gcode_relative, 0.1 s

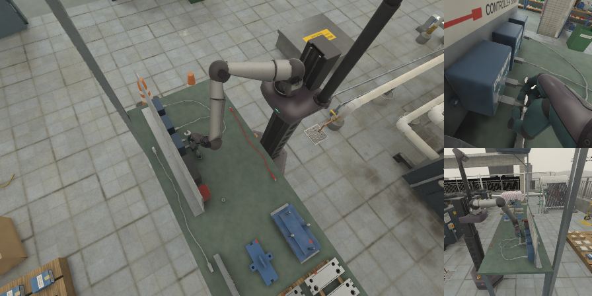R 594 -71 39, 43 -6 -90, -9 -100 3, 9, tips 19 30 106, 18 63 108, 7 45 65, -10 42 58, -22 41 52. Base. Camera 763 498 1227, -25 -36 -90, -87 49 5

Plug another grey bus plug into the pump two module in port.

G91 G1 X0.0 Y0.0 Z0.0 A0.0 B0.1 C-0.2 S7.1
M100 (middle) 0.0 0.3 1.4
M100 (ring) 0.0 0.5 1.3
M100 (little) 0.4 -0.7 1.1
